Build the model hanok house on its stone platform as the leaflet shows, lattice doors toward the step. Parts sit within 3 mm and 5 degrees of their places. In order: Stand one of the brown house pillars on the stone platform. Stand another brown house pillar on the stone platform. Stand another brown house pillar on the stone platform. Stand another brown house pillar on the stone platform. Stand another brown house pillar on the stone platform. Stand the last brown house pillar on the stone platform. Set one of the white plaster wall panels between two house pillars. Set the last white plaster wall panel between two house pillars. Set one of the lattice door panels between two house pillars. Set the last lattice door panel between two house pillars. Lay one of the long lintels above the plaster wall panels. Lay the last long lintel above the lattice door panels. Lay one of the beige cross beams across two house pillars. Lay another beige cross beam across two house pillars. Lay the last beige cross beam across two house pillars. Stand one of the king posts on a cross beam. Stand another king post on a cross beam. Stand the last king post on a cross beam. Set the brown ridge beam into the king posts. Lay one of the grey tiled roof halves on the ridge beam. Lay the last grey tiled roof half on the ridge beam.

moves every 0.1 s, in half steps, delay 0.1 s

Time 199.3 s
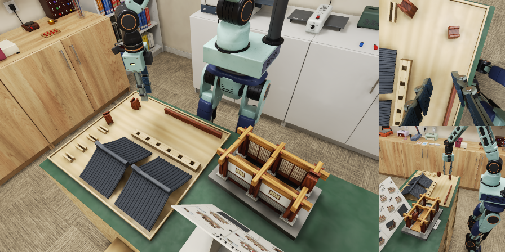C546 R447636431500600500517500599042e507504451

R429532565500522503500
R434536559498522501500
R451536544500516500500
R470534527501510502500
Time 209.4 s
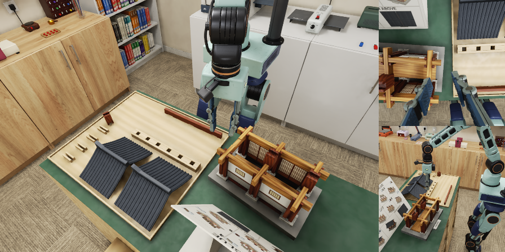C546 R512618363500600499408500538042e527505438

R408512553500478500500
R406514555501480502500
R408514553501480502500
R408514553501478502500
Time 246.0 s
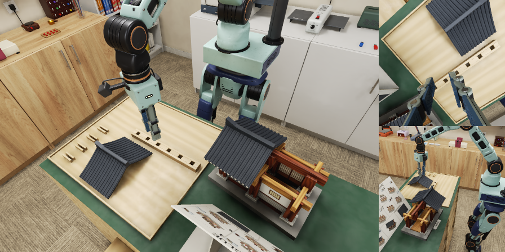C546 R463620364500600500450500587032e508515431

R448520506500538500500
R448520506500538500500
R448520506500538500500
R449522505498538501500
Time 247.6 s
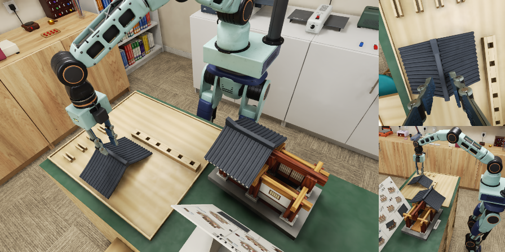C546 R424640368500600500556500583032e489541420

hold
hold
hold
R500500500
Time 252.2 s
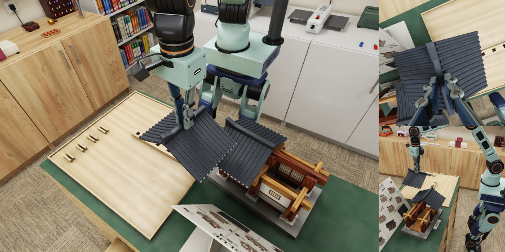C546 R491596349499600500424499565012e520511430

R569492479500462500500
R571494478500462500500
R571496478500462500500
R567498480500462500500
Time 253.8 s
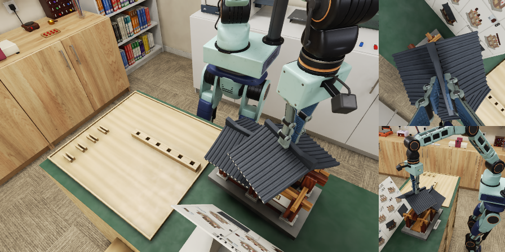C546 R549599332499600499410499456012e535518419

R549522486500462500500
R542524486499464498500
R537528490499468498500
R527534493500478500500
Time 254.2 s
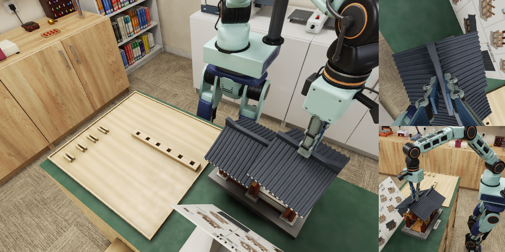C546 R559604329500600500426499433012e539523414

R521536495500486500500
R510524497
hold
hold
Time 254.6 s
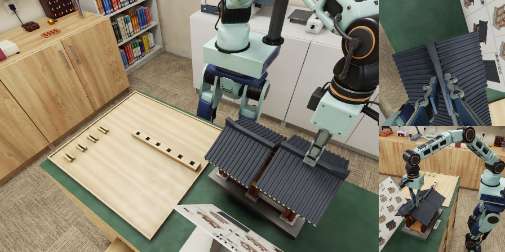C546 R563611328499600500432499427012e540526412

R500498500
R500500500
R498502504
R495502506
R492502506
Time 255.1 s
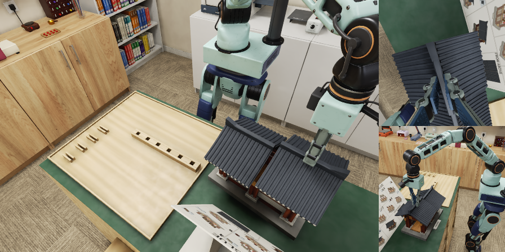C546 R563611328499600500432499427012e540525412

R492502506498498501500
R495502506
R495502506500500500500
R495506504
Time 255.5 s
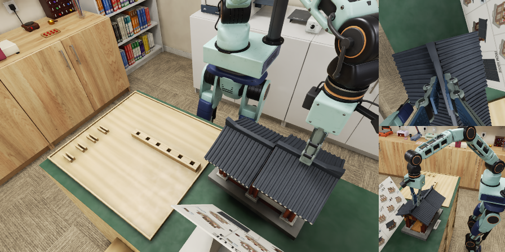C546 R561612330499600499433498426012e539524413

R497508502
R501510502
R501508502
R500508500
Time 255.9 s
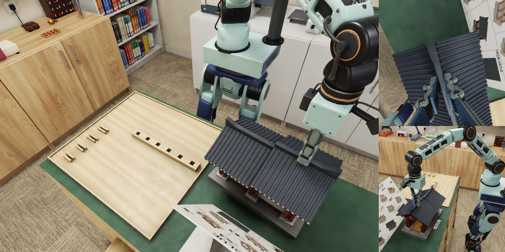C546 R561613330499600499432499426012e539524413

R500508500
R500510500
R500510500
R500508500
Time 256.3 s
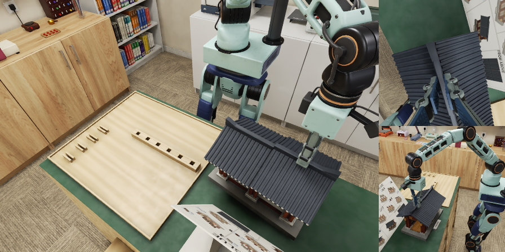C546 R561615330499600499432499426012e539524413

R500506500
R500504500
hold
hold
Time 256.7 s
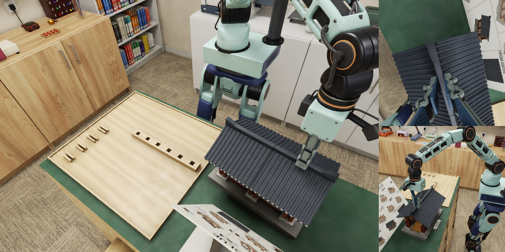C546 R561617330499600499432499426012e539525413

R500502500500500500516
hold
hold
hold
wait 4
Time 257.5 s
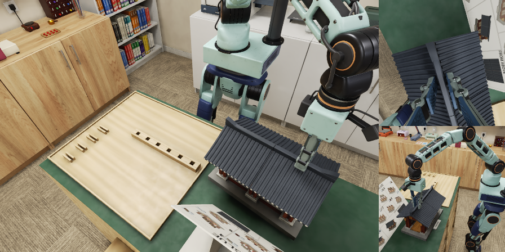C546 R561617330499600499432499426028e539525413

hold
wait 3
R500478503
R494458509500500500540
R479450525500500500540
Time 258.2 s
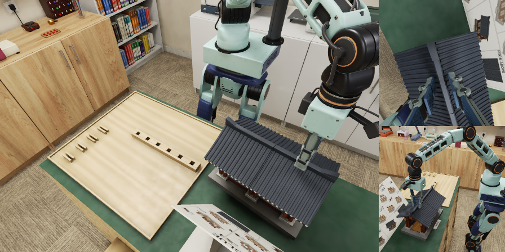C546 R561614330499600499432499426028e539524413

R465454543500500500540
R451460561500500500540
R442466573500500500539
R437470579
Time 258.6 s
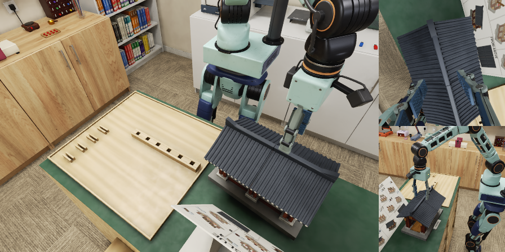C546 R552605341499600498432498426072e535514423

R438474581503500500500
R438478581
R435482580
R433484582
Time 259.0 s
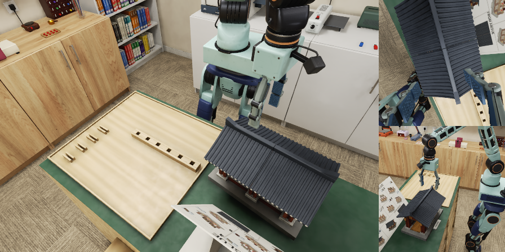C546 R538599358499600498432498426090e531503441

R435486583
R436490582
R435494580
R433498582
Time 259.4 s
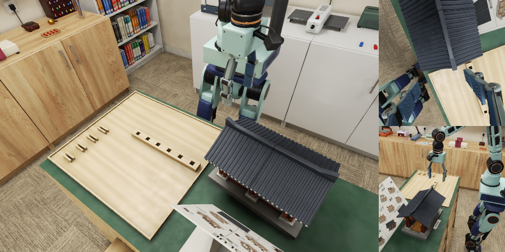C546 R524597376499600498432498426090e531496457

R435500580
R437506576
R442516570
R458526554
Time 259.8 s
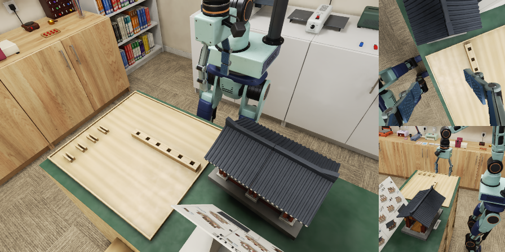C546 R510598394500600498432499426090e535494470

R475528533
R489518516
R495506504
hold
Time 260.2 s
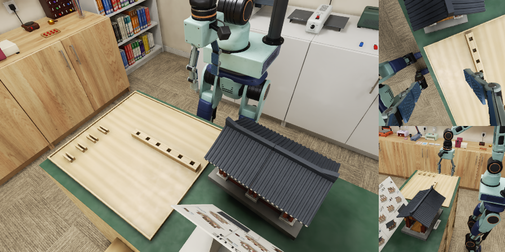C546 R505602400500600499433499426090e536493473

hold
hold
hold
hold
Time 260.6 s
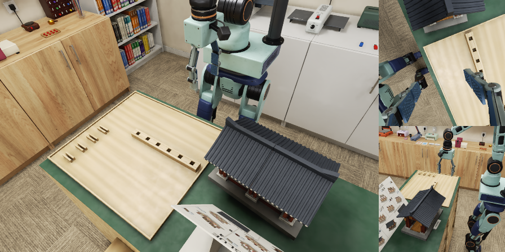C546 R505602400499600499432499426090e535493473

hold
hold
hold
hold
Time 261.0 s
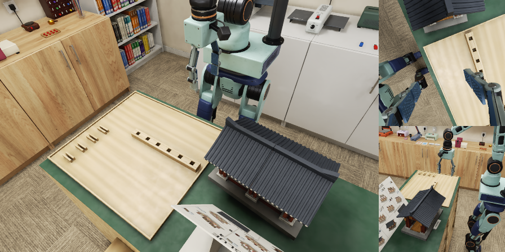C546 R505602400499600499432499426090e535493473

done
